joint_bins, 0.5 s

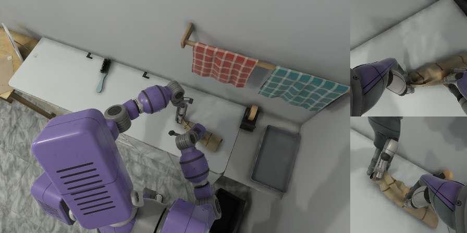R joints 33 13 -38 107 -8 -90 52, 453 -73 833, -5 2 -100, 97 -25 -5, 0, tips 15 43 125, 23 52 126, 4 46 125, -13 47 121. L joints 81 10 -75 50 73 -81 41, 500 27 840, -70 -13 -70, -71 1 70, 0, tips 15 -36 126, 22 -49 125, 4 -49 126, -13 -47 122. Torso joints 484. Base. Camera 144 -190 1965, 30 21 -93, 39 -92 -8

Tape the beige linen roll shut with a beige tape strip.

127 128 128 125 127 132 129 0 128 128 128 128 128 128 128 128 128 128 128 128 128 128 128 128 128 128 128 0 128 128 128 128 128 128 128 128 128 128 128 128 128 128 128 128
